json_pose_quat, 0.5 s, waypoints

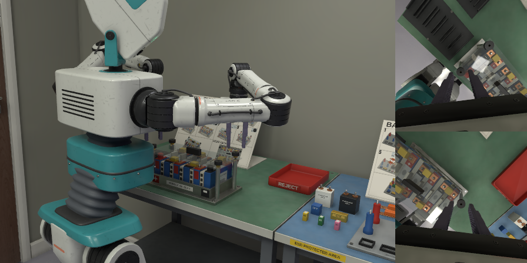R 453 -185 1003, 0 1 -100, 65 -76 -1, 42. L 300 87 1003, 0 0 -100, 88 -47 0, 42. Base. Camera -695 -1044 1399, 72 65 -24, 68 -73 3
{"right": {"position": [0.453, -0.185, 1.003], "rotation": [0.003, -0.938, -0.347, -0.001], "gripper": 0.042}, "left": {"position": [0.300, 0.087, 1.003], "rotation": [0.001, 0.858, 0.514, 0.000], "gripper": 0.042}, "base": [0.000, 0.000, 0.000]}

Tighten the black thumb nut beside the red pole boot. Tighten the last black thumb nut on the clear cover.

{"right": {"position": [0.452, -0.185, 0.980], "rotation": [-0.001, -0.927, -0.375, -0.002]}, "left": {"position": [0.298, 0.088, 0.979], "rotation": [-0.003, 0.824, 0.567, 0.000]}}
